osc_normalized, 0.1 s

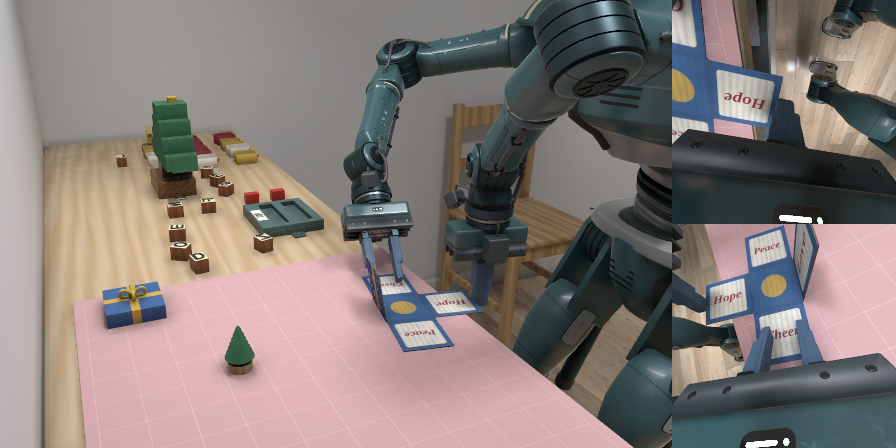R 436 -31 22, 3 73 -68, 100 -5 0, 31. L 313 55 13, 0 0 -100, -100 3 0, 0. Base. Camera 723 820 462, -22 -90 -37, -97 23 0

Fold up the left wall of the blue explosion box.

[0.000, 0.000, 0.000, 0.000, 0.000, 0.000, 0.44, 0.007, 0.000, 0.003, 0.000, 0.000, 0.000, 1.00, 0.000, 0.000, 0.000]
